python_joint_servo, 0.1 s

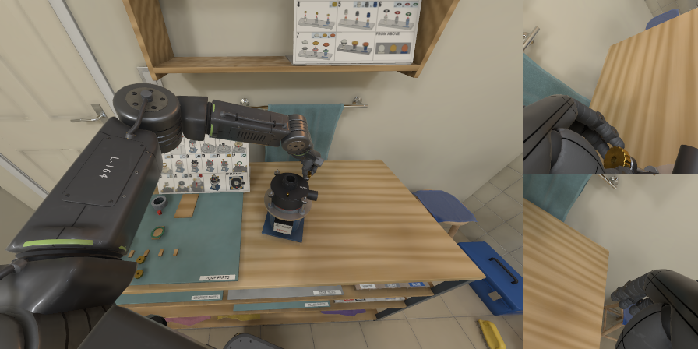R joints 26 107 -4 120 98 -69 29, 419 -385 383, 0 0 -100, 100 0 0, 81, tips 13 -10 103, 18 89 104, 3 90 105, -11 90 102, -24 88 86. L joints 108 22 -114 90 81 -47 47, 591 13 228, -2 2 -100, -88 47 3, 16, tips 14 -25 104, 20 -53 105, 4 -54 104, -8 -34 50, -18 -33 45. Torso joints 717. Base. Head 18 42. Camera 133 24 614, 71 23 -67, 31 -95 0
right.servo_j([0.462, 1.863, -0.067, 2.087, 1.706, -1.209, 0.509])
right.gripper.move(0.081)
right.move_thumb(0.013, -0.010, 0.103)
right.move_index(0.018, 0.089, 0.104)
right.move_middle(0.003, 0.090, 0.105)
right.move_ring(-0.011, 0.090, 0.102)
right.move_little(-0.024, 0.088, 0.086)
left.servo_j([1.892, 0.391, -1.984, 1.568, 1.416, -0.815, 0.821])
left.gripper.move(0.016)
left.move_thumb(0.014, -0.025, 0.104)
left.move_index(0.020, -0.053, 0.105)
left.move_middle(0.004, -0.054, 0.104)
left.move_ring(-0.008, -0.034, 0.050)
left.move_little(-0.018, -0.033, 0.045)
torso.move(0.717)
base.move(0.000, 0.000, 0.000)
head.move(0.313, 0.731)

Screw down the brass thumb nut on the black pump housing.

right.servo_j([0.461, 1.863, -0.066, 2.086, 1.706, -1.210, 0.508])
left.servo_j([1.691, 0.445, -1.730, 1.359, 1.883, -0.871, -0.317])
left.gripper.move(0.001)
left.move_thumb(0.012, -0.040, 0.099)
left.move_index(0.019, -0.044, 0.103)
left.move_middle(0.005, -0.047, 0.101)
left.move_ring(-0.008, -0.035, 0.048)
left.move_little(-0.018, -0.034, 0.044)
